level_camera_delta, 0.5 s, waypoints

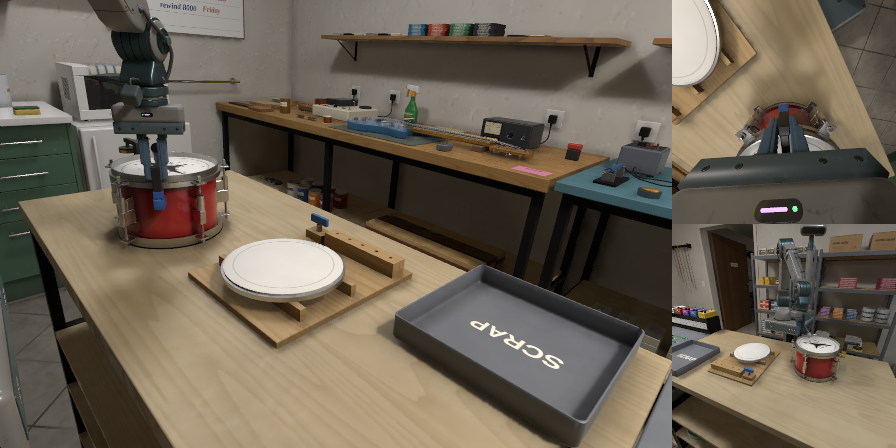R -320 215 745, 0 100 0, -97 0 -23, 15. Base. Camera 381, 2 37 93, 100 -6 0

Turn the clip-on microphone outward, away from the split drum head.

R499473500500525500485 B500500500
